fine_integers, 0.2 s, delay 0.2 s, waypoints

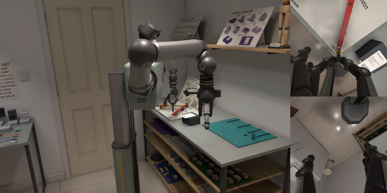R 378 -346 418, 0 -1 -100, 0 100 -1, 126, tips 0 -75 145, 23 74 147, 0 74 147, -23 74 147. L 134 690 159, -3 1 -100, 98 -20 -3, 7, tips 0 13 144, 23 -78 145, 0 -12 146, -23 -78 145. Base. Camera 332 -1327 800, -21 94 -27, 98 20 -5
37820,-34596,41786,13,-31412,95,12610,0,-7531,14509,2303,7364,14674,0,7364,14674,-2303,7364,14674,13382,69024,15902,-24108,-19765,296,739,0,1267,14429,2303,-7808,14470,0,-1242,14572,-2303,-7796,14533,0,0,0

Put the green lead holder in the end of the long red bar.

37860,-34641,41769,-7,-31400,-4,12610,0,-7528,14510,2303,7360,14675,0,7360,14675,-2303,7360,14675,13256,69015,15563,-24059,-19745,311,0,0,209,13912,2303,-7774,14485,0,514,13810,-2303,-7787,14540,5,-8,4
